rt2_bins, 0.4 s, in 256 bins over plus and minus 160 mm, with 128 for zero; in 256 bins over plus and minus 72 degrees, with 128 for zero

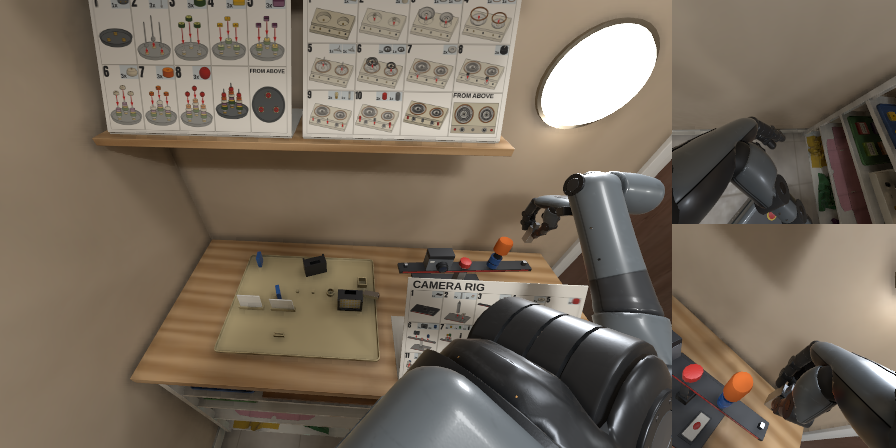R 156 -779 1187, -1 -4 -100, 79 -62 1, 13, tips 17 33 123, 25 62 124, 6 62 125, -14 43 56. L 245 303 725, 26 -76 -60, -49 -64 59, 96, tips 17 13 122, 29 -106 123, 6 -107 125, -18 -107 121. Base. Head -40 42. Camera 114 -54 1655, 57 -48 -67, -64 -77 0

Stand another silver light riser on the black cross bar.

0 112 108 79 128 128 128 254 128 128 128 128 128 128 128 128 128 128 128 128 128 128 128 128 128 128 0 128 128 128 128 128 128 128 128 128 128 128 128 128 128 128 128 128
